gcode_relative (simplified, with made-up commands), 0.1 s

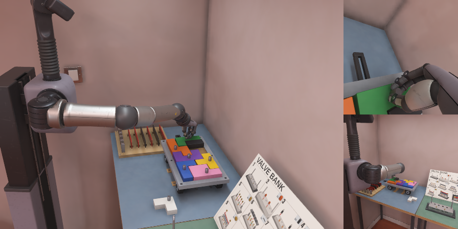R 583 182 105, -3 8 -100, 68 73 4, 6, tips 13 31 104, 21 48 106, 5 50 105, -8 36 47. Base. Camera 558 -1222 873, -3 91 -42, 100 4 1

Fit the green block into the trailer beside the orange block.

G91 G1 X0.2 Y-0.2 Z-0.7 A0.0 B0.0 C0.0 S0.0
